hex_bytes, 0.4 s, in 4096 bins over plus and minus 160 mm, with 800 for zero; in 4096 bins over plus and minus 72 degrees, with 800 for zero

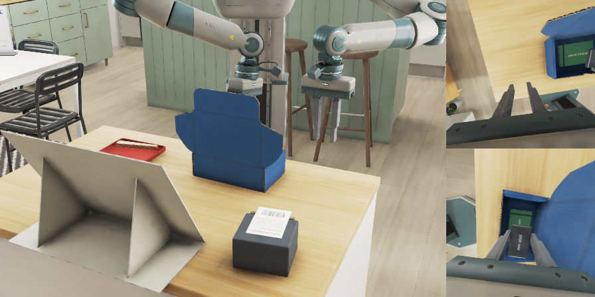R 41 559 1366, -10 98 -17, -48 -20 -85, 54. L 265 533 1293, 0 100 0, -87 0 49, 34. Base. Camera 674, -1 40 92, 100 2 0

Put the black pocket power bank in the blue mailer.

84F800808800800800A6E800800800800800800BB3800800800
